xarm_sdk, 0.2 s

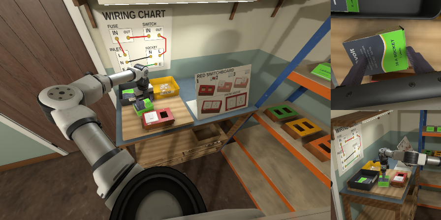R 797 62 90, 0 3 -100, 41 -91 -3, 80. Base. Camera 247 -9 601, 67 -8 -74, -12 -99 0
arm.set_servo_cartesian([796.7, 62.2, 89.7, -178.2, -0.7, 24.1])
arm.set_gripper_position(618)
base.move(0.0, 0.0, 0.0)

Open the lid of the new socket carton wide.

arm.set_servo_cartesian([796.2, 62.5, 82.8, -177.3, -0.5, 24.1])
arm.set_gripper_position(755)
base.move(0.0, 0.1, 0.0)
